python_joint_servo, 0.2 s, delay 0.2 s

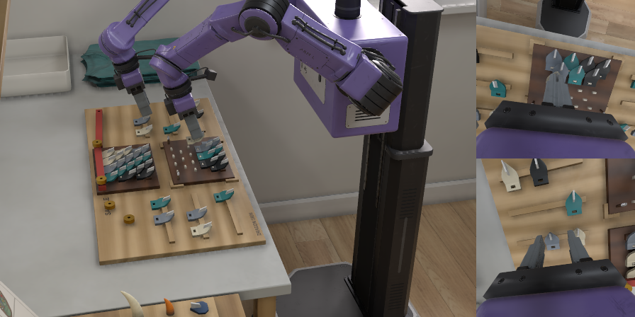R joints 126 17 23 80 -4 -85 44, 527 -229 69, -29 0 -96, 1 100 0, 46. L joints 130 -13 38 83 9 -75 64, 417 -50 70, -30 1 -95, 2 100 1, 3. Torso joints 681. Base. Camera 707 1709 1044, -19 -84 -51, -98 22 0
right.servo_j([2.196, 0.304, 0.399, 1.388, -0.071, -1.479, 0.772])
right.gripper.move(0.046)
left.servo_j([2.265, -0.232, 0.665, 1.455, 0.151, -1.310, 1.124])
left.gripper.move(0.003)
torso.move(0.681)
base.move(0.000, 0.000, 0.000)

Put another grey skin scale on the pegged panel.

right.servo_j([2.149, 0.315, 0.387, 1.347, -0.093, -1.463, 0.738])
left.servo_j([2.203, -0.235, 0.685, 1.422, 0.089, -1.290, 1.154])
left.gripper.move(0.000)
torso.move(0.682)
